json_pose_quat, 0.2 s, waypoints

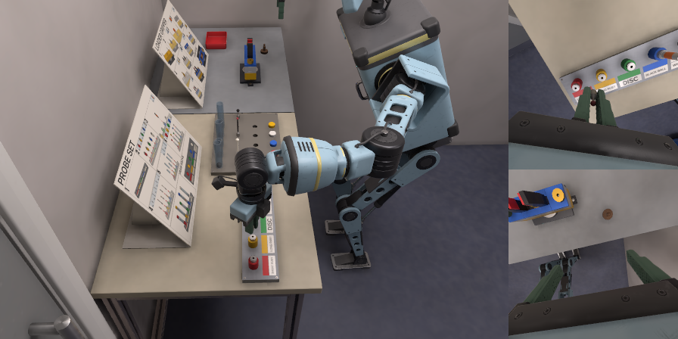R 380 -441 218, 0 0 -100, 0 -100 0, 110. L 514 613 110, 0 0 -100, -57 -82 0, 11. Base. Camera 516 1237 935, -1 -71 -70, -100 2 0
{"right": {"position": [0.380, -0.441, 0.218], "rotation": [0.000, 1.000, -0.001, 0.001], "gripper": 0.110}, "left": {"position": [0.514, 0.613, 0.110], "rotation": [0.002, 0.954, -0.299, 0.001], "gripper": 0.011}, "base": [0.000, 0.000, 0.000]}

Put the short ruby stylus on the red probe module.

{"left": {"position": [0.510, 0.646, 0.094], "rotation": [-0.002, 0.992, -0.125, 0.000], "gripper": 0.000}}
